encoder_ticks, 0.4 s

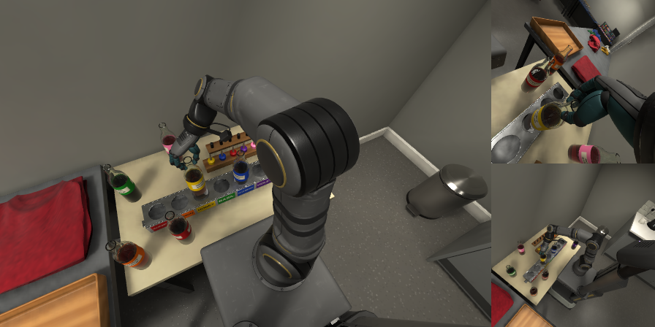R joints -26 3 -22 116 42 68 -110, 373 131 242, 0 0 -100, -9 100 0, 18, tips 13 23 104, 18 53 105, 3 54 105. Torso joints 532. Base. Camera 4 129 733, 51 -24 -83, -43 -90 0
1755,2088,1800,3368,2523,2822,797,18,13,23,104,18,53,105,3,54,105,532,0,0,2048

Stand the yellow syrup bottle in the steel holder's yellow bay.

1757,2089,1800,3378,2526,2814,787,3,14,38,99,17,44,102,3,48,103,532,0,0,2048
